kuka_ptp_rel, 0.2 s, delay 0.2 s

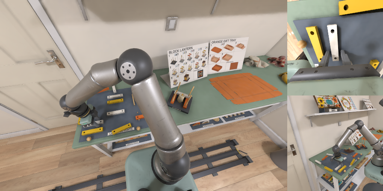R joints -21 32 43 106 -30 63 -13, 335 355 24, 0 -18 -98, 100 0 0, 37. Torso joints 380. Base. Camera 9 133 588, 64 -15 -75, -22 -98 0

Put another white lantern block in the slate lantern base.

PTP_REL {A1 0.05, A2 0.04, A3 -0.02, A4 -0.05, A5 -0.01, A6 0.03, A7 -0.09}
GRIP(0.0)
